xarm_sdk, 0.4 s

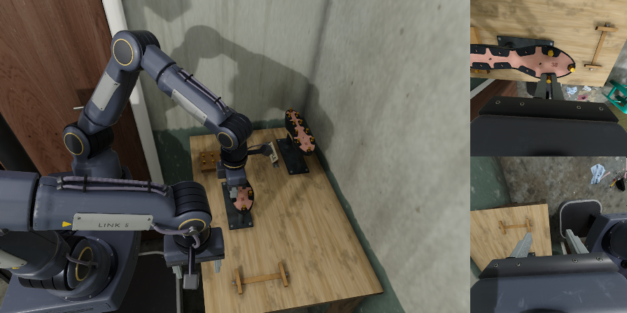R 356 -258 230, 0 0 -100, -100 0 0, 70. L 471 -22 182, 0 0 -100, 0 -100 0, 8. Base. Camera 379 -559 869, 12 70 -71, 99 -16 1
right.set_servo_cartesian([356.0, -257.9, 230.3, 180.0, -0.2, -90.0])
right.set_gripper_position(539)
left.set_servo_cartesian([470.8, -21.7, 181.6, 179.9, 0.0, 0.1])
left.set_gripper_position(65)
base.move(0.0, 0.0, 0.0)

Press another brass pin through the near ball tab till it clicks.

right.set_servo_cartesian([355.6, -257.7, 230.5, 180.0, -0.2, -90.0])
left.set_servo_cartesian([470.2, -21.6, 163.4, 179.9, 0.0, 0.1])
left.set_gripper_position(3)
base.move(0.2, 0.0, 0.0)
